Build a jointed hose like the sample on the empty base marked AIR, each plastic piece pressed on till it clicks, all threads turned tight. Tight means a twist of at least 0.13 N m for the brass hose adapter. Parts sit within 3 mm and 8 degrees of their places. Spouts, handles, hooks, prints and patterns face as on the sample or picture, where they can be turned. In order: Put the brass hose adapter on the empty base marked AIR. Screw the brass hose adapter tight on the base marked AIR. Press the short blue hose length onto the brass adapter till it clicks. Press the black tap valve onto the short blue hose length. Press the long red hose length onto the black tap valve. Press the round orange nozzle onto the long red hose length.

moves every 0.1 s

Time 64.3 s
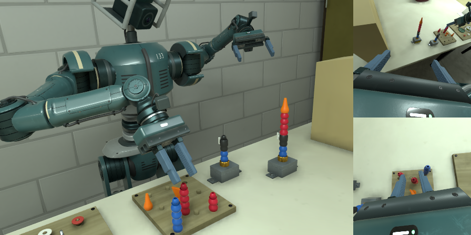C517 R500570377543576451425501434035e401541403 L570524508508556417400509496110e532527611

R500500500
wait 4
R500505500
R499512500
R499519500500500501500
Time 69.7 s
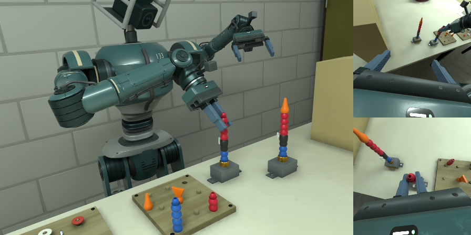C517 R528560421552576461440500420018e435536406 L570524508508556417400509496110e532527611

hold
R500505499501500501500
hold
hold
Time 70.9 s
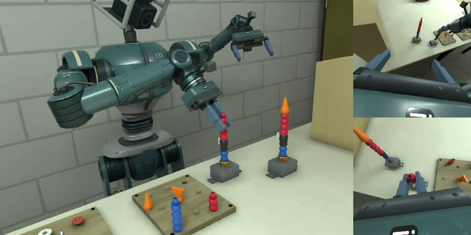C517 R528560421553576461441500419018e435536406 L570524509509556417401509496110e532527611

hold
hold
R501520498502500503500
R501515498
R501510498501500502500
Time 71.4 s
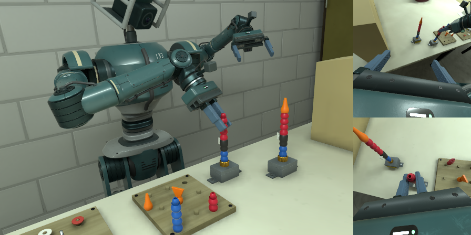C517 R528560421552576462441500419018e435536406 L570524508509556417401509496110e532527611

R500506499
R500502499500500500500
R500500499
R500499499
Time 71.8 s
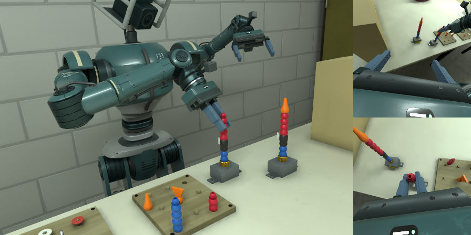C517 R528560421552576462441501419018e435536406 L570524508508556417400509496110e532527611

hold
hold
R500499499499500500515
hold
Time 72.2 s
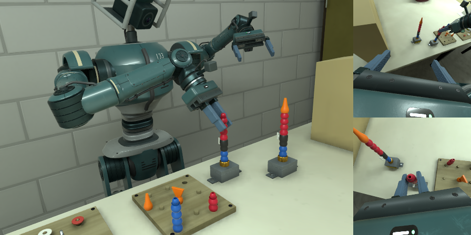C517 R528560421552576462441500419028e435536406 L570524508508556417400509496110e532527611

R500500500
hold
R498497502
R494492504
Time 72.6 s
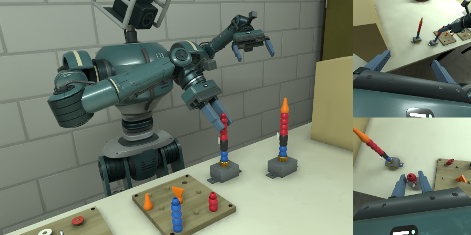C517 R527558421552576461441500419033e435535406 L570524508508556417400509496110e532527611

R487486505500501500500
R479482505501502500500
R471488495501503500500
R466502479501505501500
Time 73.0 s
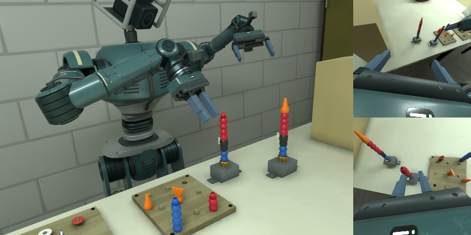C517 R517553420551576460438500422033e429533404 L570524508508556417400509496110e532527611

R465513468501507501500
R465517465501508501500
R464517466501508501500e457506498
R464516466500507501500
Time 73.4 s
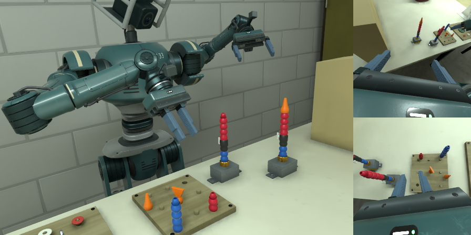C517 R501560405545577456429501430033e411536402 L570524508508556417400509496110e532527611

R464516466500507501500
R465516466501508501500
R466515467501507501500
R468515469501507501500
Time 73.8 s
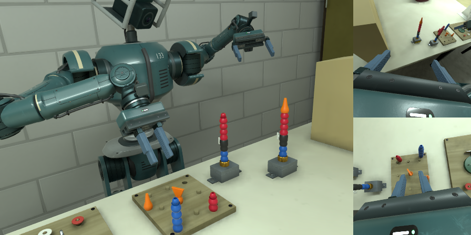C517 R485567390539579452422500438033e393539404 L570524508508556417400509496110e532527611

R474512475501506501500
R482508483500504501500
R490504490
R496502496500501500500
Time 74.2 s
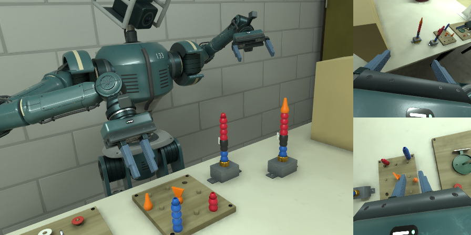C517 R478570383536579450419500442033e385540407 L570524508508556417400509496110e532527611

hold
hold
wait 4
R500507500
R499516501
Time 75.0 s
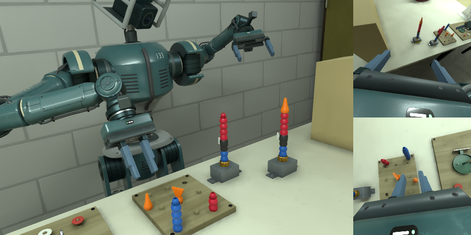C517 R478571383536579450419500442033e384541407 L570524508508556417400509496110e532527611

R499524501
R499529500
R499527500e499506502
R500521500e499504501
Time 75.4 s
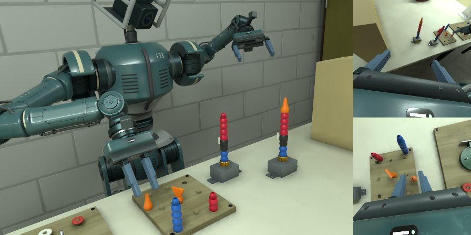C517 R478582384536579450419500442033e383545408 L570524508509556417400509496110e532527611

R500516500
R500513501
R500507500
R500502500
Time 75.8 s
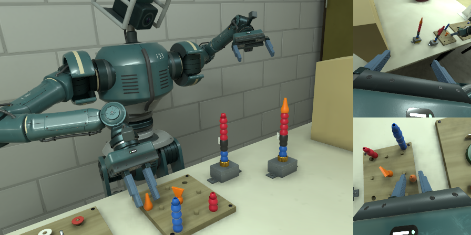C517 R478588384536579450419500442033e383547409 L570524508508556417400509496110e532527611

hold
hold
R500500500500500501467
hold
hold
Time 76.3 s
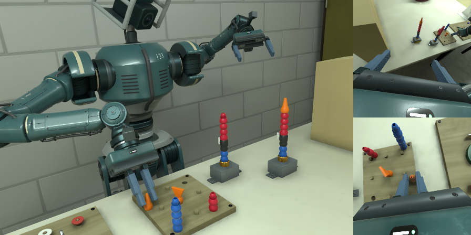C517 R478588384535579450419500442019e383547409 L570524508508556417400509496110e532527611

hold
hold
hold
R500492500
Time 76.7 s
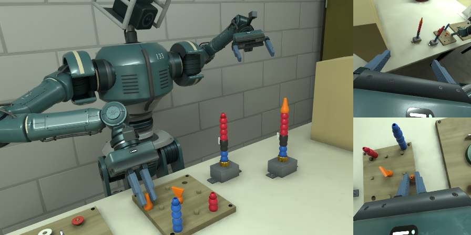C517 R478588384535579450419500442016e383547409 L570524508508556417400509496110e532527611

R501483501
R510474508500498499500
R520469517500496499500
R528469525500495500500
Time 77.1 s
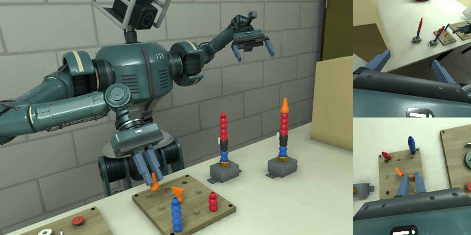C517 R484576389538579452421500439016e387544407 L570524508509556417400509496110e532527611

R533470529500494500500
R535471531500493500500
R535471531500493500500e542484493
R534471531500493500500
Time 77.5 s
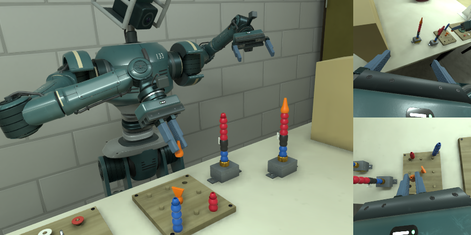C517 R499563403542579456428500431016e405539402 L570524508509556417400509496110e532527611

R534471531500492500500
R535471531500492500500
R534472531500493500500
R533473529500494499500
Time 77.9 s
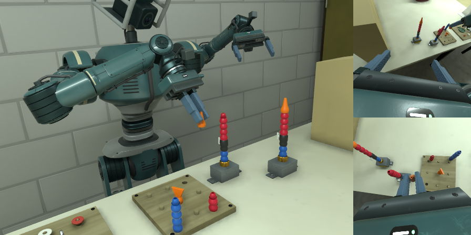C517 R514550417547579461436500423016e424531403 L570524508509556417400509496110e532527611

R530475526500494499500
R522481520500495500500
R513488513500497500500
R506494506
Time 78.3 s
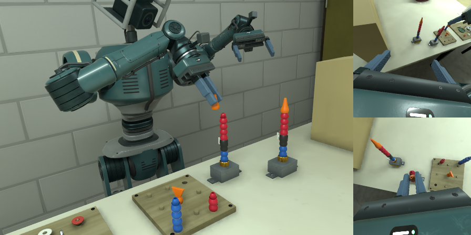C517 R523543424549579463441500420016e436526406 L570524508509556417400509496110e532527611

hold
hold
hold
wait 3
R506502496
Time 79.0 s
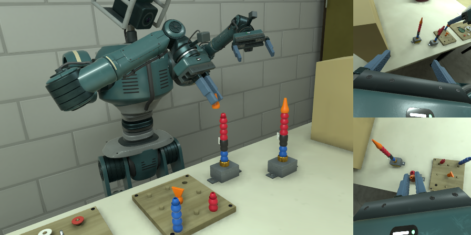C517 R523543424549579463441500420016e436525406 L570524508508556417400509496110e532527611

R510504493
R510506493
R508508494
R505509497
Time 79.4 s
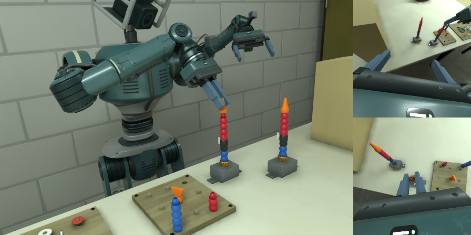C517 R527546421549579464441500420016e438527407 L570524508508556417400509496110e532527611

R501509499500500501500
R500509500
R500510500
R500510499
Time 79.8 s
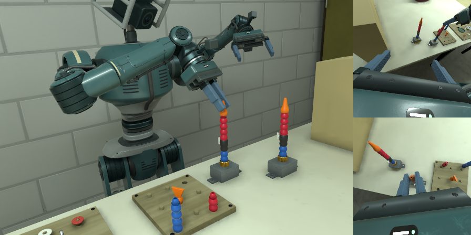C517 R527547422550578463441499420016e438528407 L570524508509556417400509496110e532527611

R500510499
hold
hold
R500513498
R501516498502500503500
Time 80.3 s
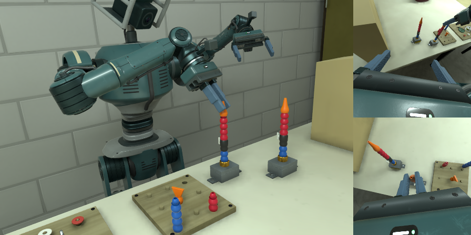C517 R527547422550578463441500420016e437528407 L570524508509556417400509496110e532527611

R501518499
R501521499502500504500
R501521498
R500520498
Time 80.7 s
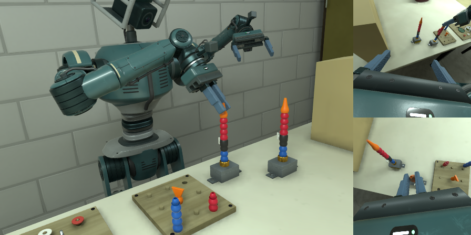C517 R527548422550578463441500420016e438529407 L570524508509556417401509496110e532527611

hold
hold
R501517498
R501513498
R500509498501500503500
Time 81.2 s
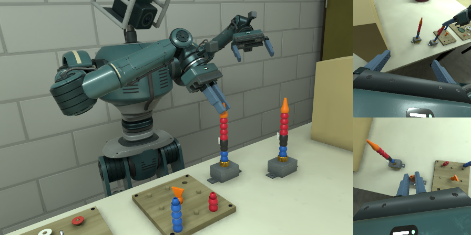C517 R527548422549579463441500420016e438529407 L570524508509556417401509496110e532527611

R500505498
R500502498500500501500
R500500499
hold
R500499499
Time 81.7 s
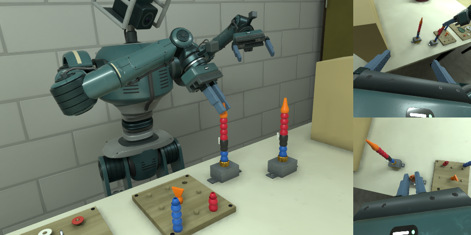C517 R527548421549579464441500420016e438528407 L570524508508556417400509496110e532527611

hold
hold
R500499499500500500517
hold
hold
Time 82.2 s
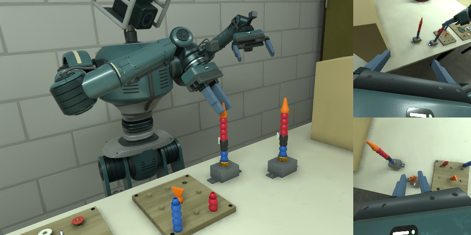C517 R527548421549580464441500420033e438528407 L570524508508556417400509496110e532527611

hold
R499498502
R496494504
R491487506500500500537
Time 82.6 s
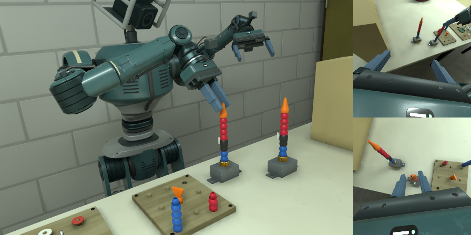C517 R526546422549579464441500420033e438527407 L570524508508556417400509496110e532527611

R485481508
R476479507
R467481503
R464486499
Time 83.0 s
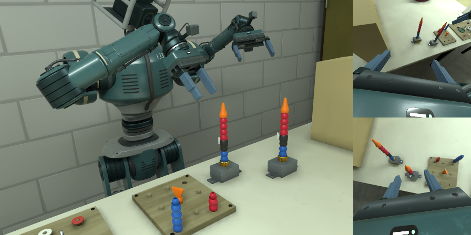C517 R514537424549579464441500420066e432523405 L570524508508556417400509496110e532527611

R466488498e470488494
R472491498e470483496
R481495499
R489498499
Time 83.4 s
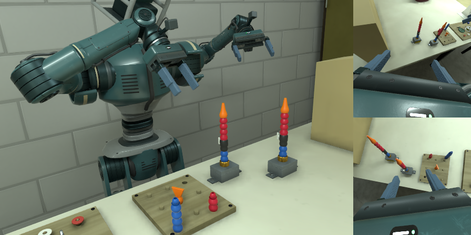C517 R503534424549579464441500419070e420519403 L570524508508556417400509496110e532527611

R496499499
hold
hold
hold
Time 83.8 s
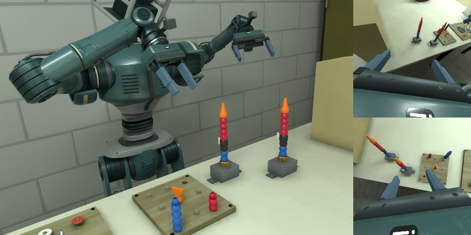C517 R503534424549579464441500420070e419519403 L570524508508556417400509496110e532527611

hold
hold
hold
hold
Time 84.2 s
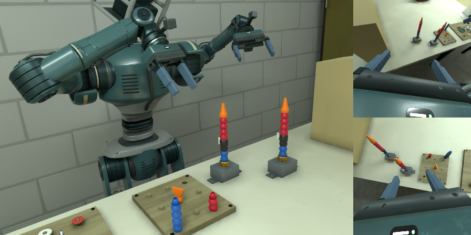C517 R503534424549579464441500420070e419519403 L570524508508556417400509496110e532527611

done
